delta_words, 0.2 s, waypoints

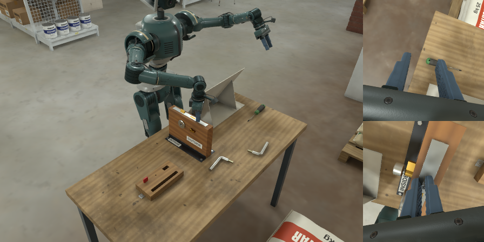R 85 916 1233, 2 100 3, -21 3 -98, 8. L 527 734 1716, 46 82 -33, -58 0 -81, 39. Base. Camera 1131, 0 60 80, 100 0 0

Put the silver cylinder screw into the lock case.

R left 2 down 1 near 2 tipaway 0 close 8 L right 0 B500500500
